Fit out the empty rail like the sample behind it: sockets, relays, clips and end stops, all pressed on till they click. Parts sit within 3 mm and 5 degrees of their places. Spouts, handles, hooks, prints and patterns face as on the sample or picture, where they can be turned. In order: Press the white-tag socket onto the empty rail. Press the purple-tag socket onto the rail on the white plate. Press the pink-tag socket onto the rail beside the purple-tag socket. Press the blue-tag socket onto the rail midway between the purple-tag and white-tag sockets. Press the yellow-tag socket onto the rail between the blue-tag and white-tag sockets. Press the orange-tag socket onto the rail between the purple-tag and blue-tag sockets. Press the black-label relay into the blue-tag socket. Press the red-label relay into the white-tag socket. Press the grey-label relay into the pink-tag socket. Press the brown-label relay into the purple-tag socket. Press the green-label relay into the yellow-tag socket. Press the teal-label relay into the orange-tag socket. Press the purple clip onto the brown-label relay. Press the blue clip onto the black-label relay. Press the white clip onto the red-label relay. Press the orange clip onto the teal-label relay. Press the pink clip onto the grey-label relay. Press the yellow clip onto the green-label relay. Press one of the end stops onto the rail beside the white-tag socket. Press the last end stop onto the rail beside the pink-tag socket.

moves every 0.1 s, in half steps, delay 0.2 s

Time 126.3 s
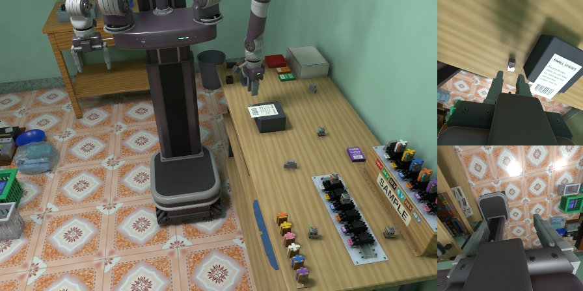C540 R382667564500600499401500485094e392558607 L534722597500600500535500406030e536594595

hold
hold
hold
L499512503
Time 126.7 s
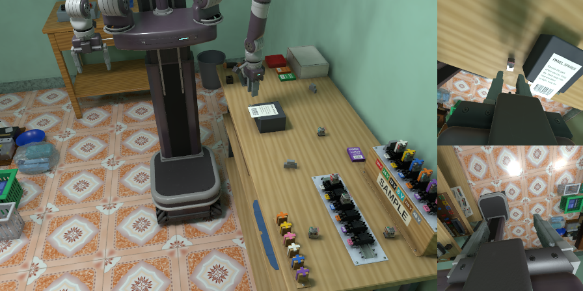C540 R382668562500600500401500485094e392558607 L534722596500600501535501406030e536594595

L498526501
L497536499
L499542498
L498548501497500499500
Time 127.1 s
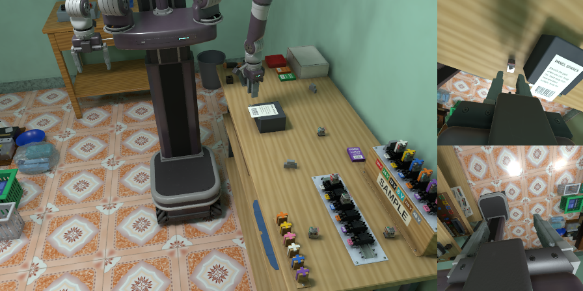C540 R382668563500600500401500485094e392558607 L534724596500600500535500406030e537597594

L499550503
L499544503
L498538501
L498528501
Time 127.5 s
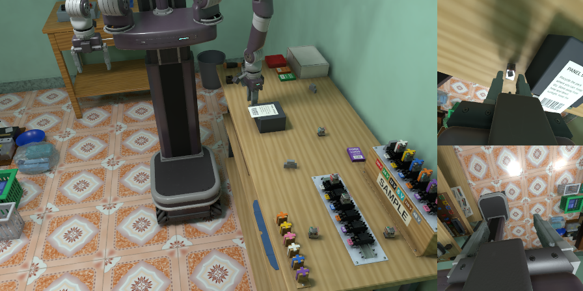C540 R382668563500600500401500485094e392558607 L534735596500600500535500406030e539608592

L500518500
L500510500
L498506501
L499502503
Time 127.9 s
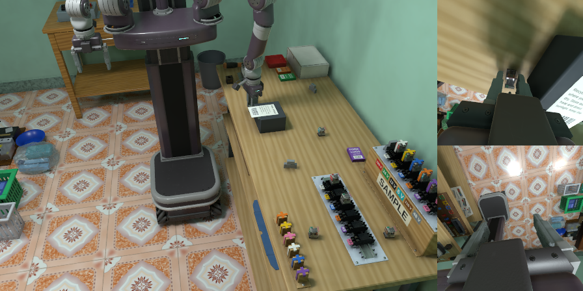C540 R382668563500600500401500485094e392557607 L534742596500600500535500406030e540615590

hold
hold
L498498501500500500470
hold
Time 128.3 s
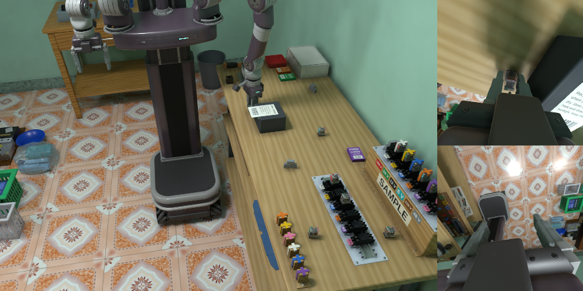C540 R382668563500600500401500485094e392558607 L534743596500600500535500406030e540616590

hold
hold
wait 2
L499482503
L499464503
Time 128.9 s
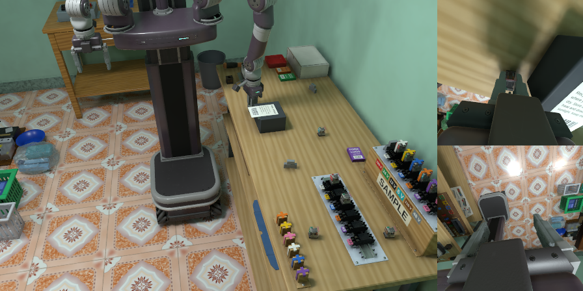C540 R382668563500600500401500485094e392558607 L534743596500600500535500406020e540616590

L499440503
L501418502
L513406494500502500500
L532406487501504502500
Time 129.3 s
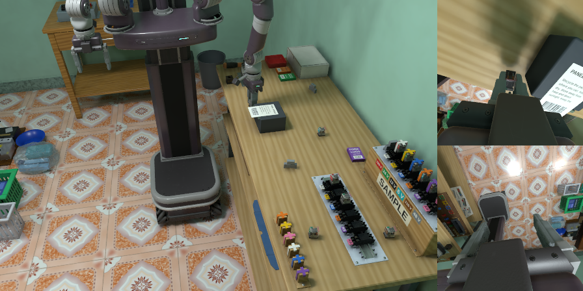C540 R383668563500600500401500485094e392558607 L534733596500600499535499406020e539608592

L560424474503508501500
Re500502500 L584446462502510499500e515458517
L599468453500512500500
L607486449500514500500
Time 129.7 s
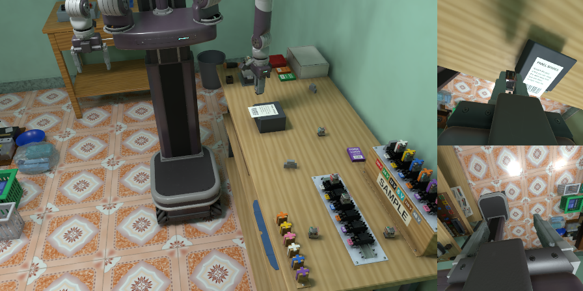C540 R382668563500600500401500485094e392558607 L541717593500600500532500405020e537590597

L607494449500514500500
L604498453499514498500
L593506458499512498500
L576514464499510498500
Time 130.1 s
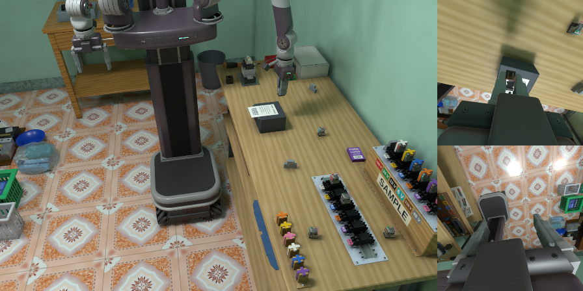C540 R383668563500600500401500485094e392558607 L566713580499600500521501402020e543591598

L551520476498506496500
L525524488
L509516496499502498500
hold
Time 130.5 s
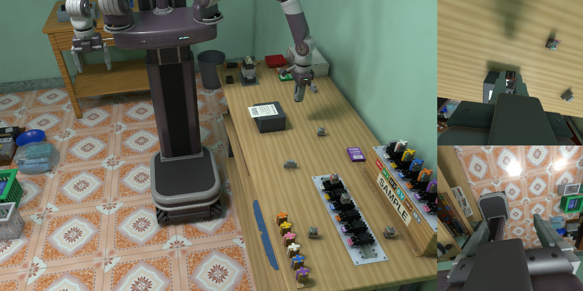C540 R383668563500600500401500485094e392558607 L580717573500600500515500401020e549600597

hold
hold
hold
B503500500
B509500500
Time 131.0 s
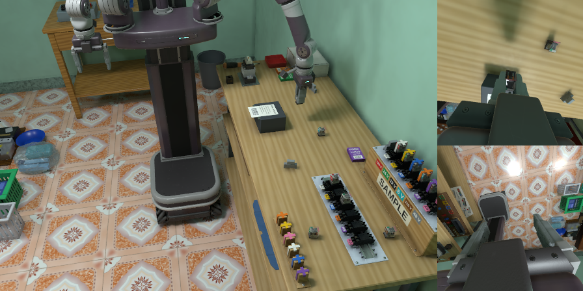C540 R383668563500600500401500485094e392558607 L581719573500600500514500401020e550603597

L498498501 B516500500
B522500500
B529500500
B535500500
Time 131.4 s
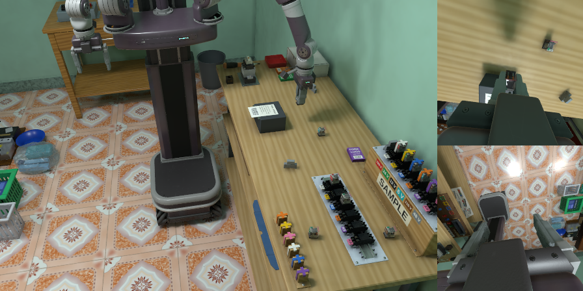C540 R383667560500600499401500485094e392558604 L581719570500600500514500401020e550603593

B540500500
B544500501
B549500501
B554500500
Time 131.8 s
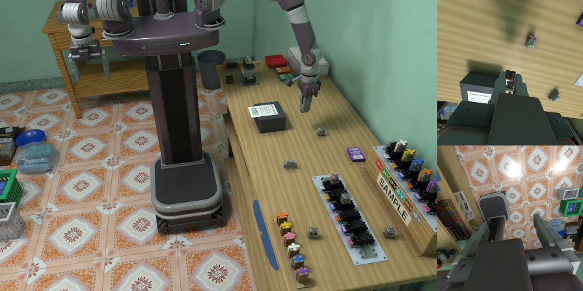C540 R385667545500600500401500485094e394558589 L583719556500600500514500401020e552603579

B558500500
B562500500
B564500500
B566500500
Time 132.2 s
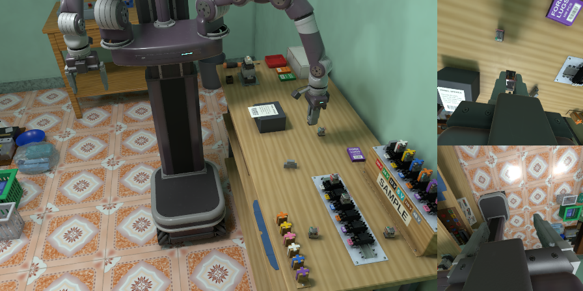C540 R389667523500600499401500485094e398558567 L587719533500600500514500401020e556603557

B568500501
B569500501
B569500500
B569500500
